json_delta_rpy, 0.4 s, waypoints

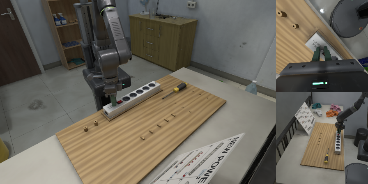R 427 -107 71, 0 0 -100, -88 48 0, 14. Base. Camera 1012 -306 556, -71 41 -58, 52 86 -3

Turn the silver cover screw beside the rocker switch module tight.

{"arm": {"position": {"x": 3.1, "y": -0.4, "z": 0.1}, "rotation": {"roll": 0.0, "pitch": 0.0, "yaw": 31.5}}, "base": {"forward": -0.1, "left": 0.1, "turn_left": 0.0}}
